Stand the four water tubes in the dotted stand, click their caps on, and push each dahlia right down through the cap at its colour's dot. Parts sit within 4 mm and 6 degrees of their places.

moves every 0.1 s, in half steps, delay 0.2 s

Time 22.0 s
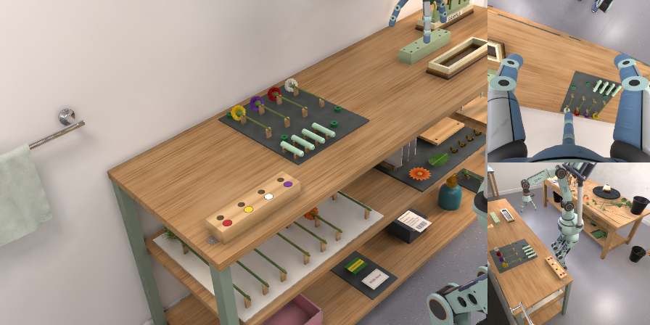C537 R606673626500600501411501455142t500418647i571541647m429541647e640585550

hold
B500500501
B501500505
B501500511
B502500516
B503500521
B504501527
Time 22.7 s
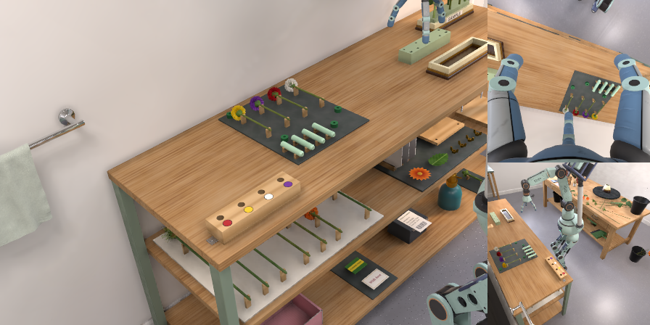C537 R604673626500600501411501454142t500418647i571541647m429541647e640585550

B504501531
B505500536
B505500541
B506501546
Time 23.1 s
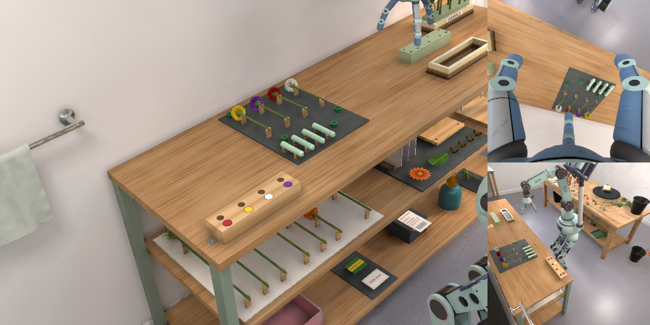C537 R596673623500600501415501447142t500418647i571541647m429541647e637585550

B507501550
B507501554
B507501558
B508501563
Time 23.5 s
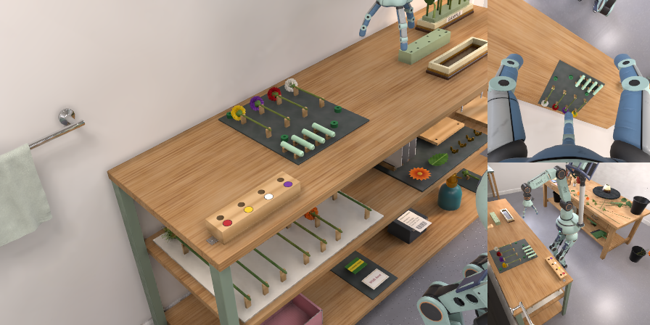C537 R583673617500600501423501436142t500418647i571541647m429541647e633585550

B509501566
B509501569
B510501573
B510501574
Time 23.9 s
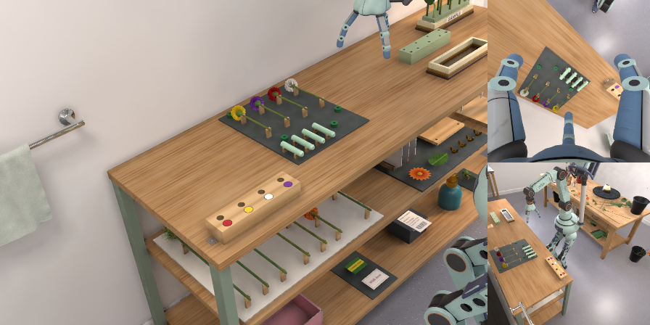C537 R566673606500600501436501423142t500418647i571541647m429541647e627585550

B510502577
B510502581
B511502583
B511501582
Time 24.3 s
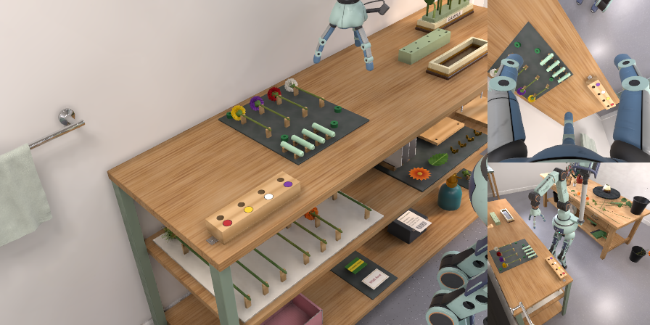C537 R548673589500600501455501411142t500418647i571541647m429541647e621585548

B511501583
B511502585
B512502587
B511502586
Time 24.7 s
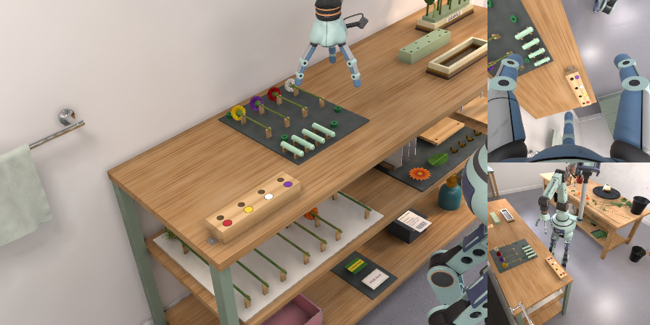C537 R533673566500600501479501402142t500418647i571541647m429541647e614585544

B511502586
B511502586
B511501585
B511501583
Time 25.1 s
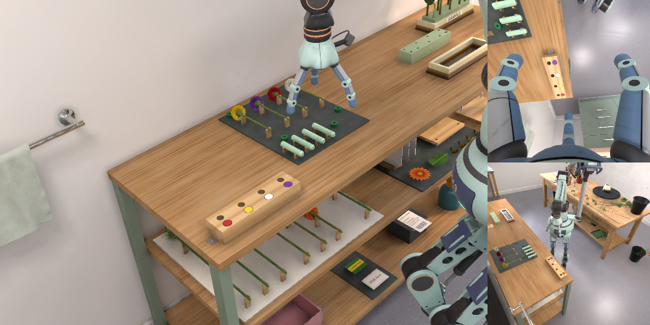C537 R525673538499600501505501400142t500418647i571541647m429541647e608585538

B511502582
B511502582
B510502579
B510501576
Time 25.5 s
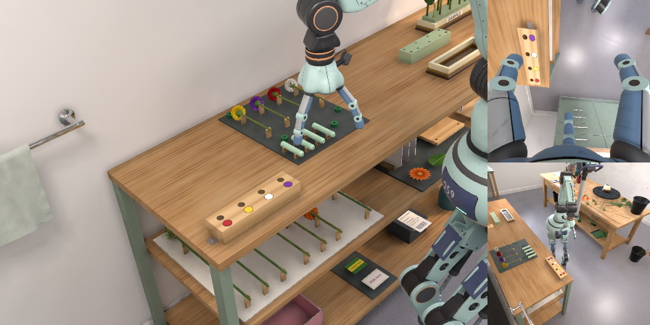C537 R524673510499600501531501405142t500418647i571541647m429541647e604585531

B510501576
B509501571
B509501568
B509501565
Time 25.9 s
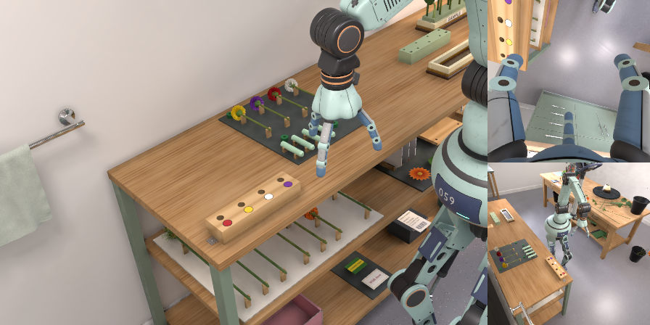C537 R529673484499600500552501415142t500418647i571541647m429541647e603585524

B508501561
B508501559
B507501553
B506501549
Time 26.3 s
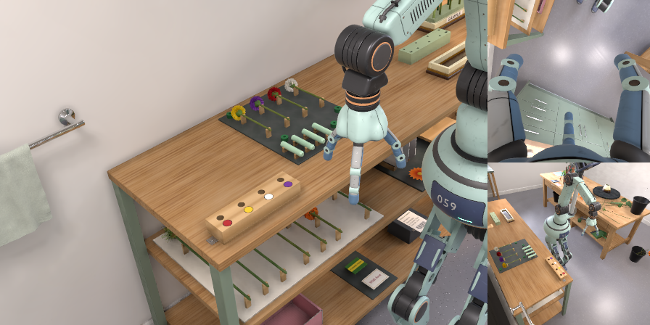C537 R538673464499600500568501427142t500418647i571541647m429541647e602585518

B506501545
B506501540
B505500535
B504500530
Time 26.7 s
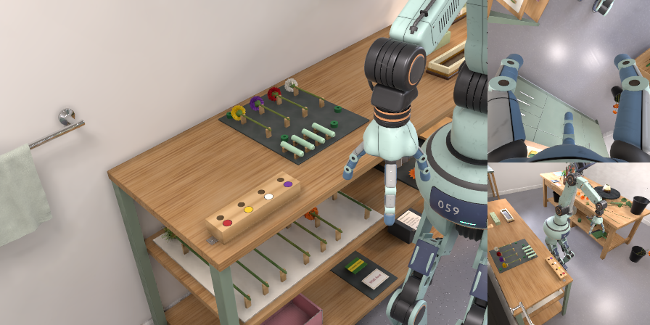C537 R546673452499600500577501436142t500418647i571541647m429541647e603585513

B503500526
B502501520
B502501515
B501500509
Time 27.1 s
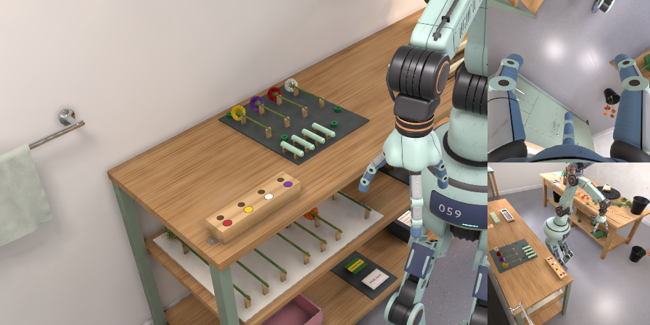C537 R554673443499600500584501445142t500418647i571541647m429541647e603585511

B501499504
B499496501
B495489500
B492483500
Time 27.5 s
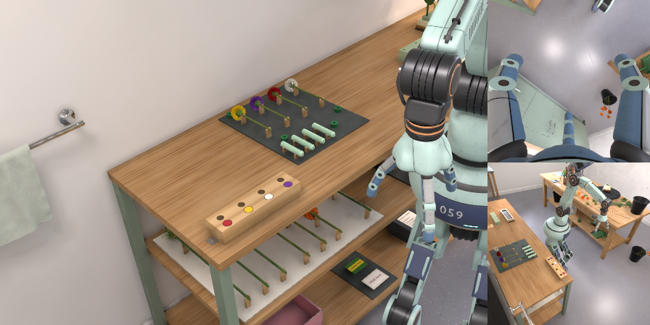C537 R557673440499600500585501448142t500418647i571541647m429541647e604585510

B492481500
B494485500
hold
hold
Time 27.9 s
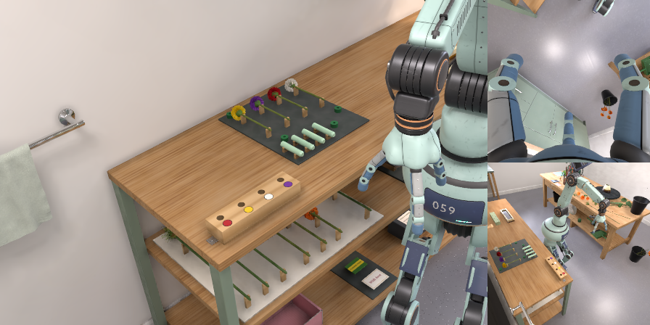C537 R553673446499600500585501448142t500418647i571541647m429541647e600585515

hold
hold
hold
hold
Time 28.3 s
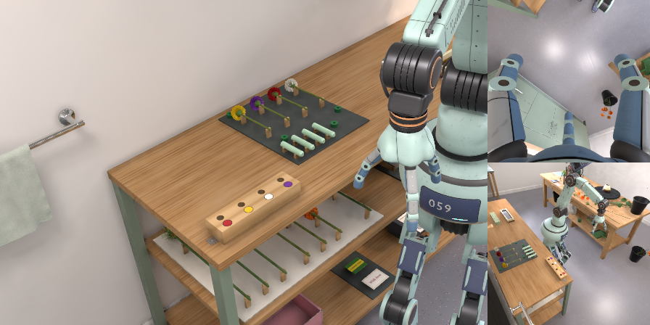C537 R552673447499600500585501448142t500418647i571541647m429541647e599585517

hold
R499506518t500507500i494497500m506497500
R495512540500502500500t500512500i490494500m510494500
R493520564505514497500t500511500i490494500m510494500
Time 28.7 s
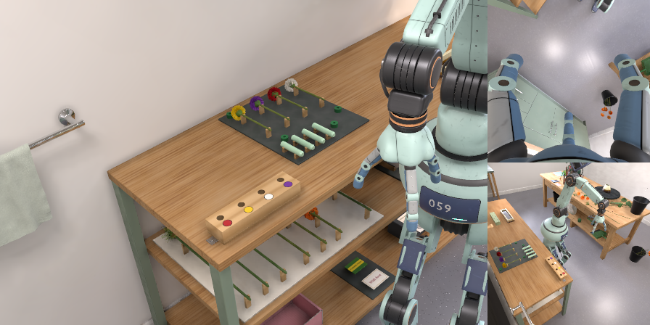C537 R552673447499600500585501448142t500418647i571541647m429541647e599585516

R493528582509526495500t500509499i491495499m509495499
R492530588509538495500t500506500i491495500m509495500
R492528586509548497500t500505500i490495500m510495500
R493526582509554497500t500505500i490494500m510494500
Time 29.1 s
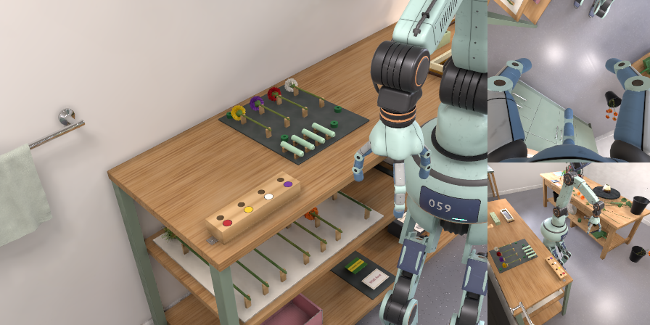C537 R550678460501600503580501440120t500431647i559534647m441534647e601584521

R494524574506554499500t500507500i490494500m510494500
R493522568506554499500t500508500i490494500m510494500
R493522568506554499500t500508500i490494500m510494500
R493522566506554501500t500508500i490494500m510494500
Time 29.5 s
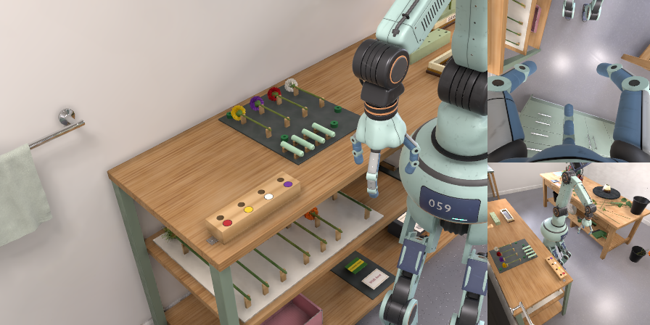C537 R549684478505600506552503414097t500439647i547527647m453527647e604583526

R493522564506554501500t500508500i490494500m510494500
R493520564506554499500t500509500i489494500m511494500
R494520562506552499500t500511500i489494500m511494500
R494520562508552501500t500512500i490494500m510494500
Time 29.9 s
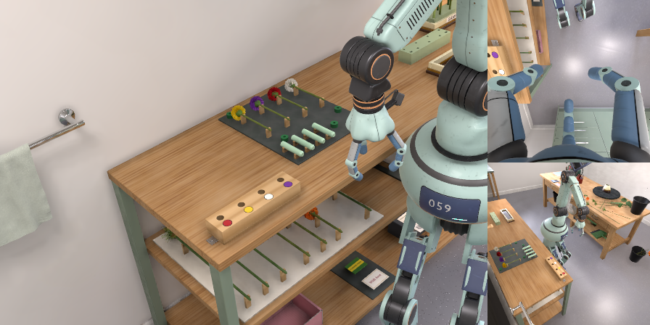C537 R547688493508599507513506401072t500449647i535520647m465520647e606582528

R494520562508554501500t500512500i495497500m505497500
R494520562506554499500t500512500i497498500m503498500
R494522562506554499500t500503499i498499499m502499499
R492520558506552501500t500506498i489494496m511494496
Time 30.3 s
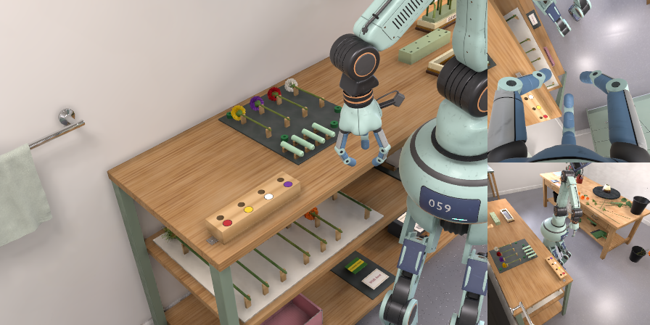C537 R545693506511599507473510404045t500463647i524514647m476514647e606582529

R494518558508552499500t500505500i499500500m501500500
R494518560508554499500t500507499i494496498m506496498
R494520560506554499500t500513496i488493494m512493494
R494520558506554499500t500501501i504502501m496502501
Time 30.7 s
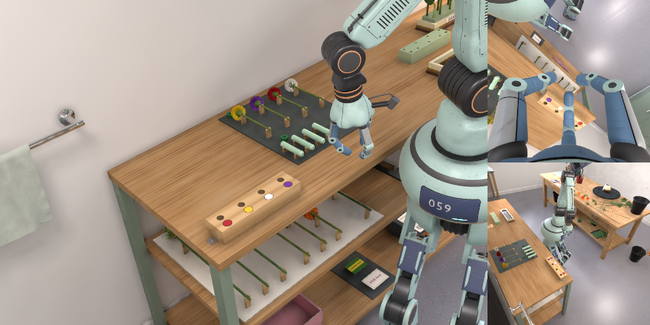C537 R544697519514599506437514423031t500471646i518511645m482511645e603582528

R494520560508554499500t500497502
R494520560508554499500
R494520560506554501500
R494518558506552501500
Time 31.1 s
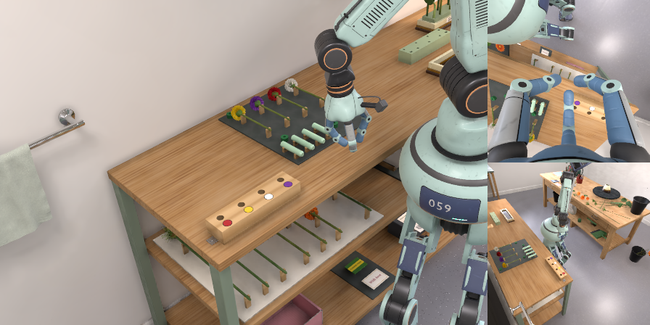C537 R542702532517598504412517455027t500476646i518510645m482510645e598583529

R494518558506552499500
R492520560508554499500
R492520561508554499500
R494520562506552499500
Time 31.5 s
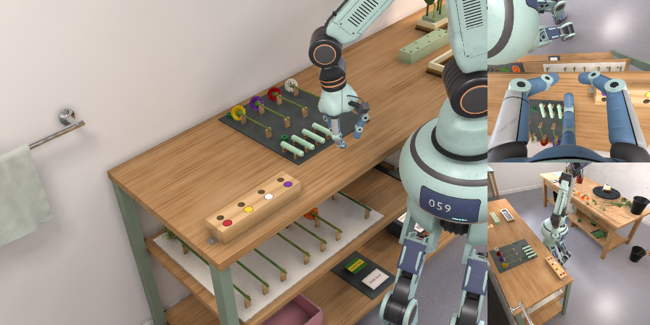C537 R541706545518598500402518495035t500474647i522513646m478513646e591584531

R496520562506554499500
R496522562508554499500
R493522564508552501500
R493520566506554501500
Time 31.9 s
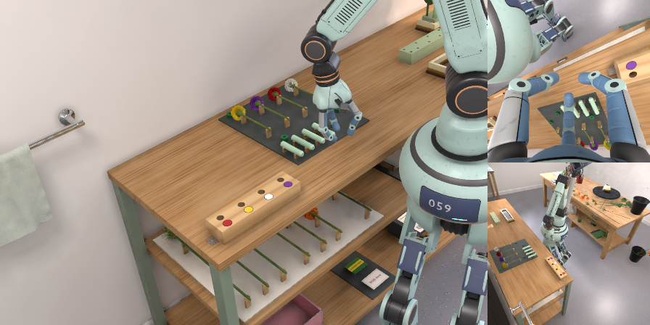C537 R539710559518598497408518535036t500474647i522513646m478513646e584586537

R493520566506554501500
R493522566508552501500
R495524566508552501500
R495522568508554501500
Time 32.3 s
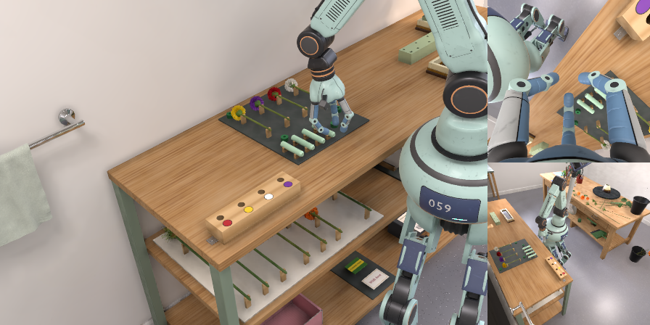C537 R538714571517598494426516566036t500474647i522513646m478513646e577589545

R492522570508554501500
R492524572508554503500
R494524570508552503500
R494524572508552503500
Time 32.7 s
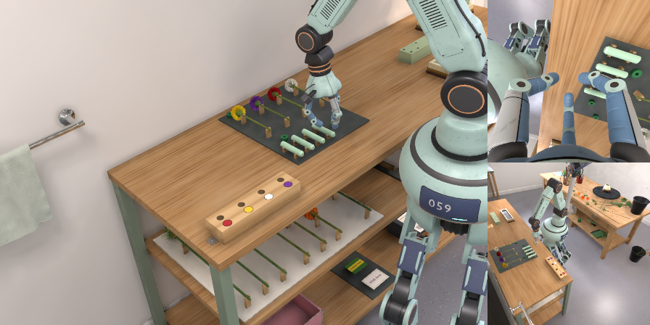C537 R536720588513599493463511592036t500474647i522513646m478513646e571592554

R493524576508552503500
R493528582508552503500
R492532588508550503500
R492536584506540503500
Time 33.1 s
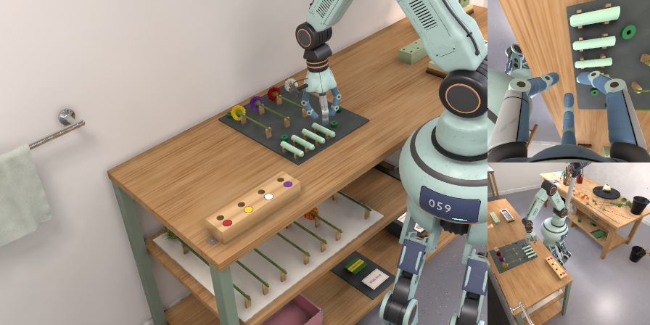C537 R534725604508600494502506600036t500474647i522513646m478513646e568597565

R493538576506528503500
R496536548504514503500
R498530522
R499518506
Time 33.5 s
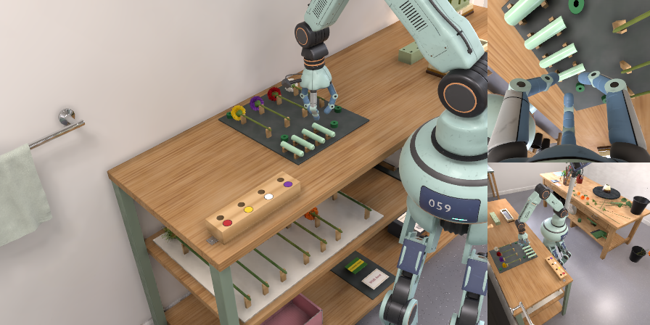C537 R532733622504600496532503595036t500474647i522513646m478513646e564605578

hold
hold
R500500500
hold
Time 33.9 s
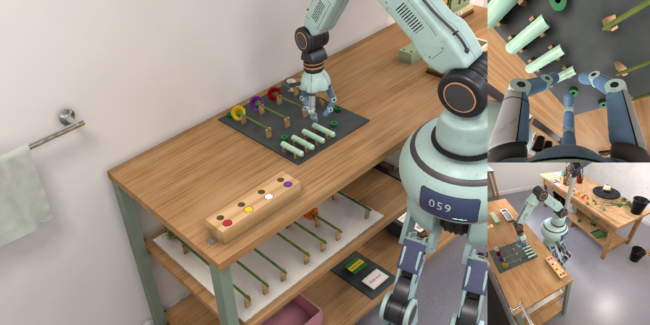C537 R532737625503600496534503594036t500474647i522513646m478513646e562608582

hold
R498510498
R496520497
R498524498
R498522498502500498500
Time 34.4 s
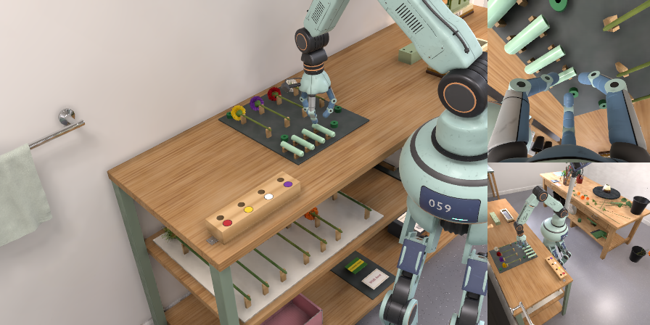C537 R532739625503600496534502594036t500474647i522513646m478513646e562609582

R500524498
R503524496
R505522495
R505518495
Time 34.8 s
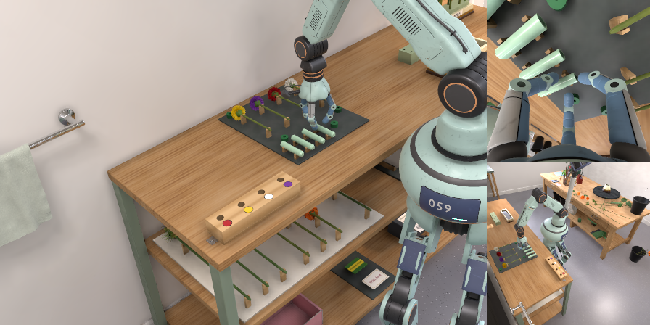C537 R532744624504600497534501594036t500474647i522513646m478513646e560611583

R505510495
R502504498
R500500500
hold
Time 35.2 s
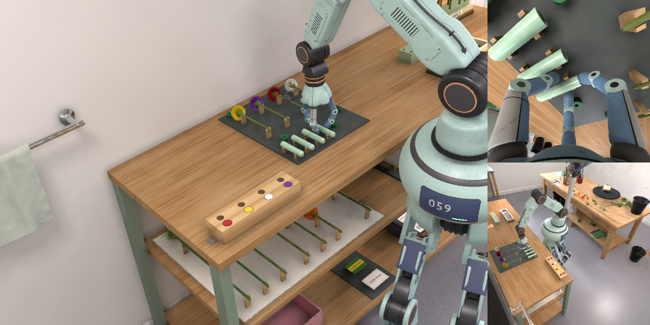C537 R532747623504600497534501594036t500474647i522513646m478513646e558613584

Rt500505500i496498500m504498500
hold
Rt500505500i496498500m504498500
Rt500505500i496497500m504498500
Rt500505500i496497500m504498500
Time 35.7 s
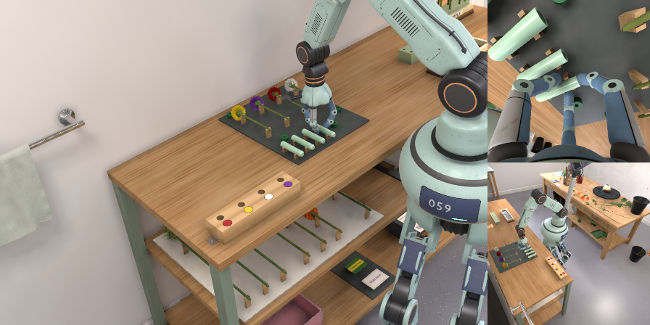C537 R532747623504600497534501594028t500478647i519511646m481511646e558613584

Rt500505500i496497500m504497500
Rt500501500i499500500m504497500
Rm502499500
Rt500505497i494496497m505497497
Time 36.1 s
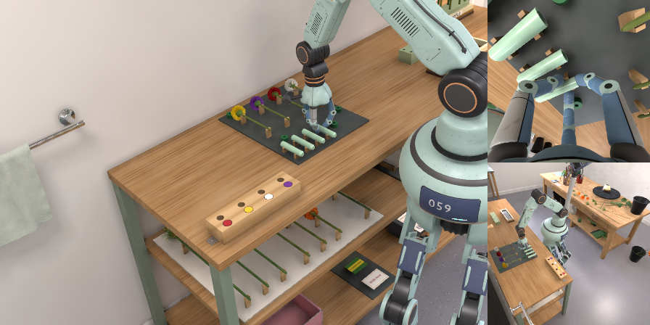C537 R532747623504600497534501594020t500482647i517510647m484509647e558613584

Rt500510495i489493494m509494494
R500498500t500513494i485491492m513492492
R500482500i487492493
R497464495500500502500
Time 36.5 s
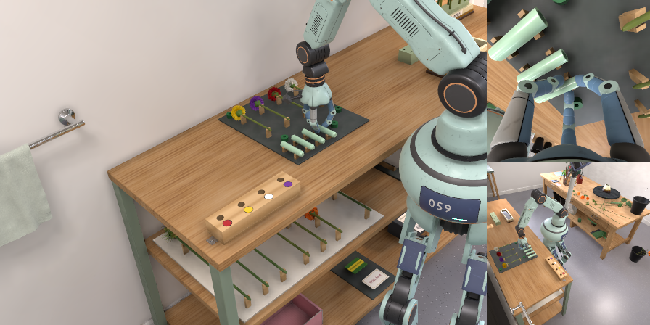C537 R532747623504600497534501594017t500483646i514508646m486509646e558613584

R482448475505500509500i490493494
R464442449512498514500m512491493
R448452424519498521500
R434468406524496528500
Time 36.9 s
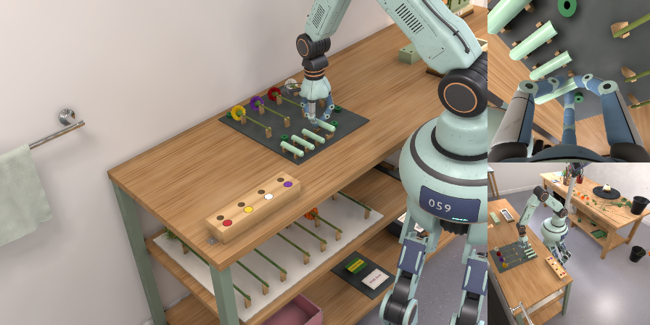C537 R530739620499600500534500594016t500484646i514508645m486509646e561608580

R431478403528486527500
R431480403533474524500
R434482406533468522500
R434484406533464520500m511490493
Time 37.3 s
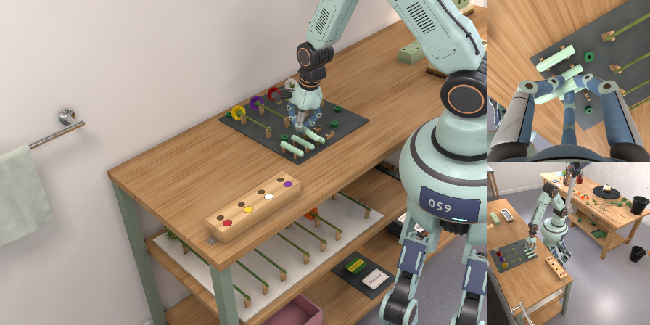C537 R515732600479596517527489595016t500484646i514508645m486509646e563599560

R430482407531464521500
R427480403530468527500
R425480400527480531500
R426482398525490535500
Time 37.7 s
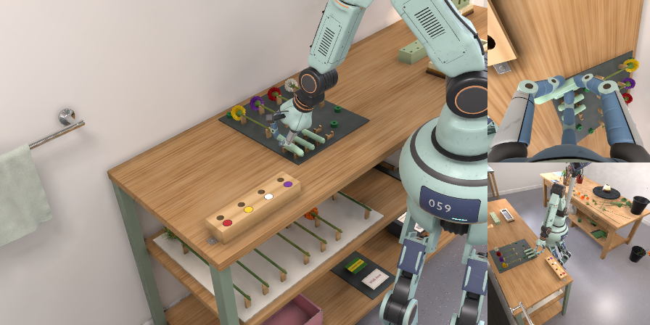C537 R501728580458585532506468594016t500484646i513508645m486509646e562597544

R424484398524496536500
R425484400524500536500
R425484400526504539500
R425484400525508543500
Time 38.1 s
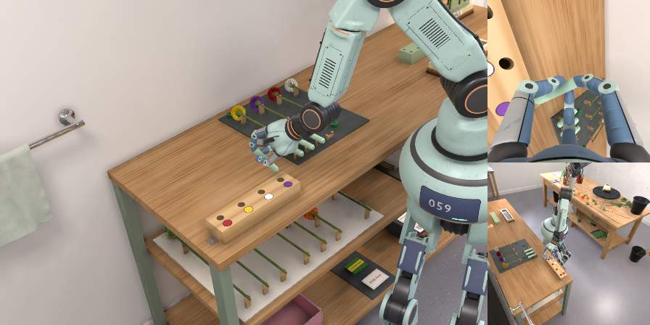C537 R484723558436564542511453587016t500484646i513508645m486509646e557601528

R425486400523512544500i490494495m511489493
R427488403521516544500
R435492412512512536500
R447498428504506525500
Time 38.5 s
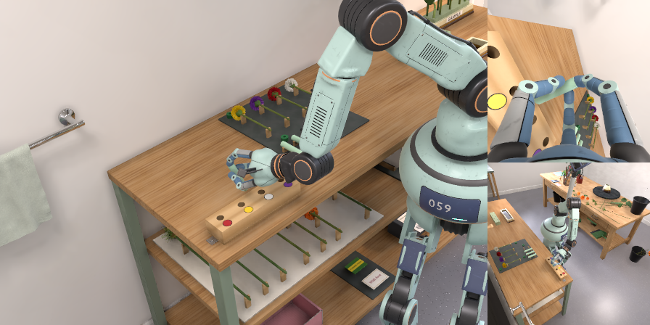C537 R468719536425533557533445577016t500484646i513508645m486508646e549615510

R463506453499502516500
R482514477
R491512490500498502500
R496504497
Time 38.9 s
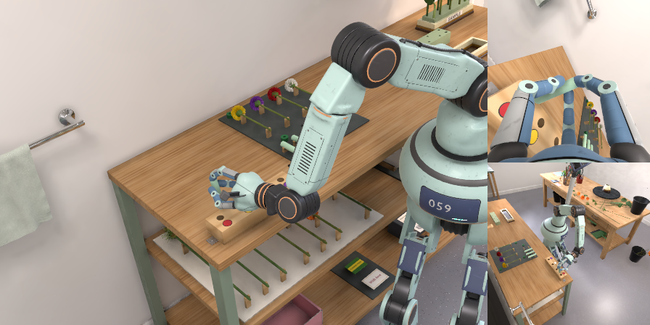C537 R459719523424520561546450573015t500484646i513508645m486508646e544629499

R498500500500498500500
hold
hold
R497518495496500497500
R493532491493500495500
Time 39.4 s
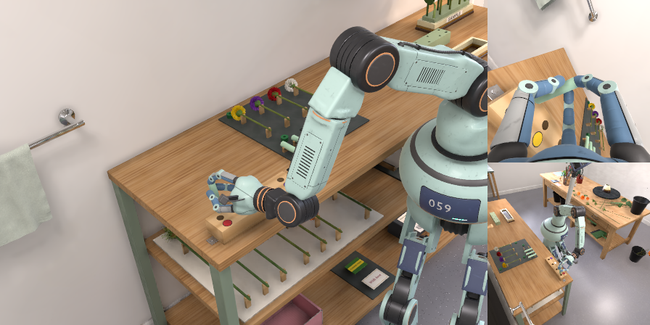C537 R458720521423519561546450574015t500484646i513508645m486508646e543631498

R495528493493500495500
R496516497
R498510502500500500500i491494496m511489493
R500508502503500505500
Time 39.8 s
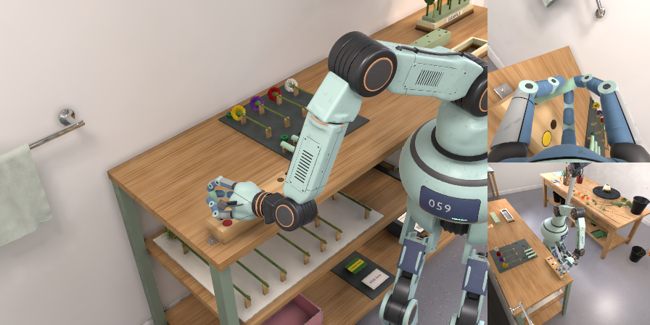C537 R457725520423523560544452575015t500484646i513508645m486508646e542633497

R505512497508500512500
R510518491513500516500
R512526490515500517500
R510530489514500514500
